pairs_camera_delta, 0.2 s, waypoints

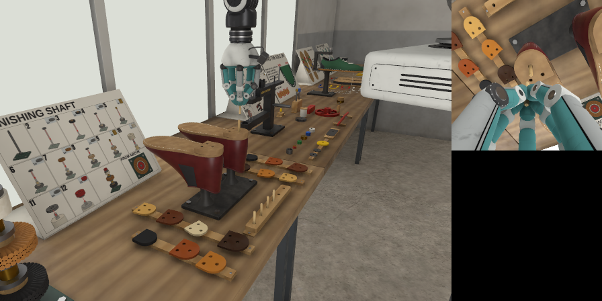R 40 -141 880, 1 93 37, -92 -14 37, 3, tips 0 -9 147, 8 -3 147, 5 8 147, -5 8 148, -9 -2 148. Camera 464, -1 -93 -37

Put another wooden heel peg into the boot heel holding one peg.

position x=-17 y=+15 z=+21 rotation rx=+0.5 ry=-0.2 rz=+0.3 grip=-3 thumb thumb_x=+0 thumb_y=+3 thumb_z=-1 index index_x=-4 index_y=+1 index_z=-2 middle middle_x=-4 middle_y=-5 middle_z=-3 ring ring_x=+3 ring_y=-4 ring_z=-2 little little_x=+6 little_y=+2 little_z=-3
